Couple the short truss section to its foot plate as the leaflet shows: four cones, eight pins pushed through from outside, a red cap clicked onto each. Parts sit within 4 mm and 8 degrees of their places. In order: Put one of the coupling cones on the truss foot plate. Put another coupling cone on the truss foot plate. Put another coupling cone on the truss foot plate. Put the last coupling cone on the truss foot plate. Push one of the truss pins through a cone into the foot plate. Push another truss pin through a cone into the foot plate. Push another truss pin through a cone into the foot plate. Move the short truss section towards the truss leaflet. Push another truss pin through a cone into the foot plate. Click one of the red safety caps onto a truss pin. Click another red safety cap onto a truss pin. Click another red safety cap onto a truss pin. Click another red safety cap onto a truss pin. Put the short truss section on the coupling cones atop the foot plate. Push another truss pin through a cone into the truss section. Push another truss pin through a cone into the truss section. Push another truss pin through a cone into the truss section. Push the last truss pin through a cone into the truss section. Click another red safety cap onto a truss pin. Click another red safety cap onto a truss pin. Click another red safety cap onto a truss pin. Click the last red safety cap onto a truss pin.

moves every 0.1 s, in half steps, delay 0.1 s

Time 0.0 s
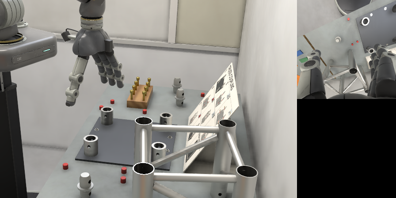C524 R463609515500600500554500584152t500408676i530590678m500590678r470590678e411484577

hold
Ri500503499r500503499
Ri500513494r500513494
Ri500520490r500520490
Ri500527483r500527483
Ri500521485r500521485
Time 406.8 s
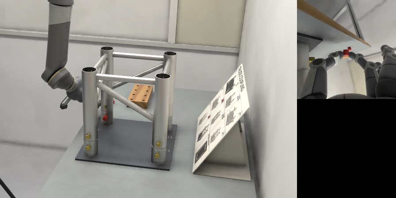C524 R448676641545562564438470573014t500479675i530606671m500516677r470606671e420534595

R484490471520522522500t500507498i500494503m500490496r500494503
R484490471520522522500i500495502r500494503
R482490470520520522500i500496502
R482490470521520521500i500497501r500497501
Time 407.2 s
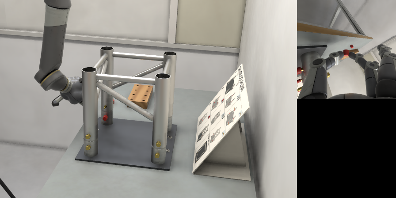C524 R445674635546561565459450576013t500480675i530598675m500516677r470598675e421533584

R482490470520522522500
R484492471520522522500
R484490471520522522500
R482490470521522523500
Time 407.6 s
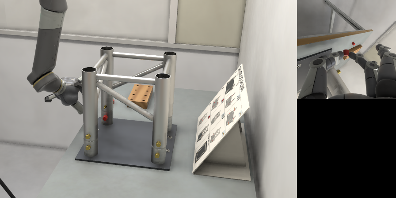C524 R441671628547559566481434572013t500480675i530595676m500516677r470595676e422533573

R482490470522522521500
R482490470521522521500
R482490470521522521500
R480490471520520522500
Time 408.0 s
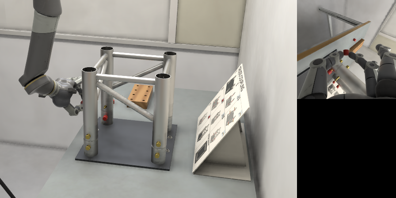C524 R437669621549556567506422562013t500480675i530595676m500516677r470595676e420534562

R481492472520520522500e492500461
R482492470521522521500e492500461
R482490470521522521500
R482490470521522521500
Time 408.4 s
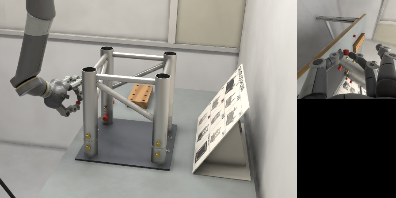C524 R433667615551555567529416546013t500480675i530595676m500516677r470595676e419534553

R482490470521522521500
R484490471521522521500
R486490472521522523500
R490492472520522522500
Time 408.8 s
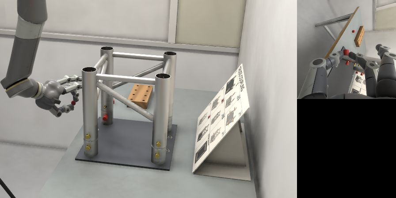C524 R429665608554553566549417526013t500480675i530595676m500516677r470595676e416534543

R498494474519520520500
R511498476516518516500
R532506479510516510500
R550512484506514506500
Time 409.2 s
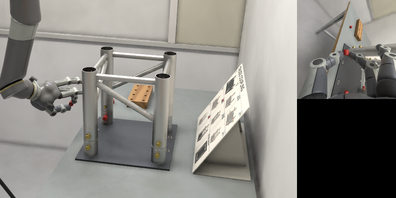C524 R429663602556552565564424505013t500480675i530595676m500516677r470595676e413534537

R557516488504512502500
R557516488504512497500
R552514488503512495500
R551512487501512494500
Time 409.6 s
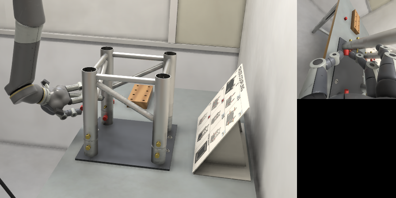C524 R441667599561550561566425496013t500480675i530595676m500516677r470595676e413536537

R551508494499508493500
R551504498500508491500t500506498m500491497r500499500
R548498499500508488500t500504499m500495499r500501500
R542494498500506488500t500503499i500505498m500496499r500505498
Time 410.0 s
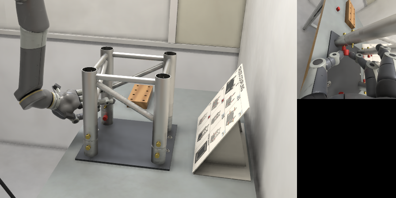C524 R453668597568546557561421490013t500480675i530595676m500516677r470595676e414540538

R530496503t500502499i500507497m500496499r500507497
R517498507499502497500i500508496r500507496
R506498506i500507496r500507497
R501498503501502498500i500505497r500505497
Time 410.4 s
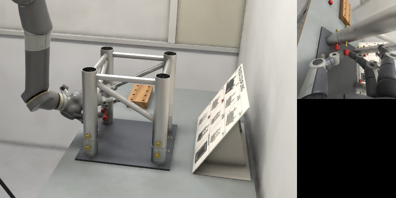C524 R460668598572542555556418489014t500479675i530601673m500517678r470601673e414542539

hold
hold
hold
R497502505502506501500i500502499r500502499
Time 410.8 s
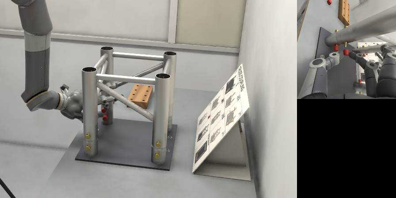C524 R460667598573541555556418488014t500479675i530605671m500517678r470605671e414542539

R494502511503510499500
R494500511503506499500e504508509
R500500509e505502512
R501500510e504504505
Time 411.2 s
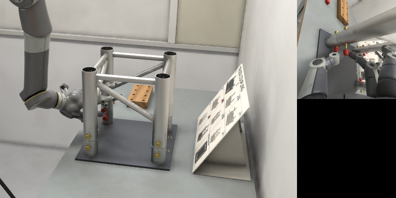C524 R459668600575541552555418484014t500479675i530607670m500517678r470607670e415544540

R500500512
R500500512
R502500513
hold
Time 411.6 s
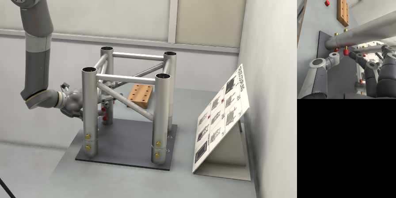C524 R460668602575540552555418484014t500479675i530607670m500517678r470608670e415544541

hold
hold
R500500500
hold
